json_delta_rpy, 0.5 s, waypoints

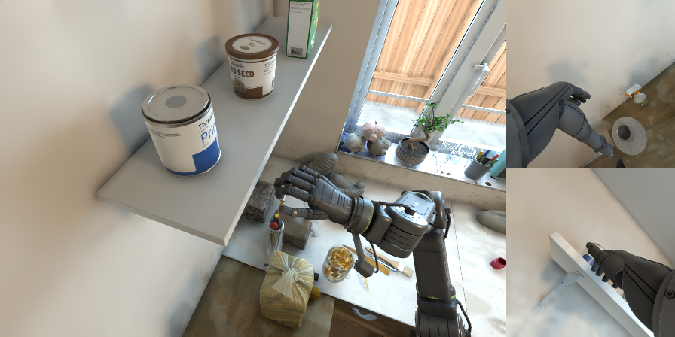R 510 -174 1633, 91 0 -42, 42 10 90, 0, tips 54 81 67, 19 67 88, 4 71 93, -11 66 89, -26 58 76. L 505 211 1433, 0 0 -100, -100 0 0, 81, tips 13 10 103, 18 -89 104, 3 -90 105, -11 -90 102, -24 -88 86. Camera 449 90 2019, 26 -62 -74, -93 -36 -3

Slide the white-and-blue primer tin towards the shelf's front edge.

{"right": {"position": {"x": 5.6, "y": 2.2, "z": 14.0}, "rotation": {"roll": -0.3, "pitch": -3.9, "yaw": 0.1}, "thumb": {"thumb_x": 0.1, "thumb_y": -0.1, "thumb_z": 0.0}, "index": {"index_x": 0.2, "index_y": -0.2, "index_z": 0.1}, "middle": {"middle_x": 0.0, "middle_y": -0.1, "middle_z": 0.0}, "ring": {"ring_x": -0.1, "ring_y": 0.3, "ring_z": 0.0}, "little": {"little_x": 0.0, "little_y": 0.0, "little_z": -0.1}}, "left": {"position": {"x": -0.1, "y": 0.5, "z": 0.7}}}
